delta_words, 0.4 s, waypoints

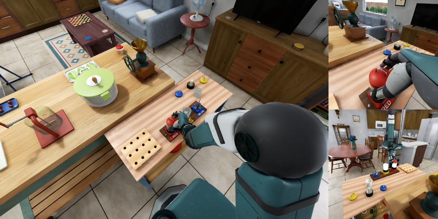R 43 671 354, -53 81 24, 39 -2 92, 62, tips 15 8 124, 24 85 125, 6 85 125. Base. Head 50 57. Camera 805, 0 84 54, 100 0 0

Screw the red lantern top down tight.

R left 3 up 2 away 1 tipnear 3 ccw 28 tipright 28 close 1t500500500i500500500m500500499 B500500500
